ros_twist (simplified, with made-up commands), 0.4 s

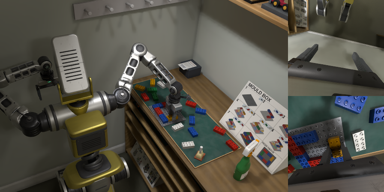R 8 -535 40, 0 0 -100, -100 7 0, 31. L 333 73 175, 0 0 -100, 0 100 0, 110. Base. Camera -1031 236 1216, 68 -38 -63, -46 -89 3

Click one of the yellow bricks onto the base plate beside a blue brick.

right_twist: {linear: {x: 0.000, y: 0.005, z: -0.039}, angular: {x: 0.01, y: -0.03, z: -0.02}}
right_gripper: {position: 0.021}
left_twist: {linear: {x: 0.000, y: 0.000, z: 0.000}, angular: {x: 0.00, y: 0.00, z: 0.00}}
left_gripper: {position: 0.110}
cmd_vel: {linear: {x: 0.000, y: 0.000}, angular: {z: 0.000}}
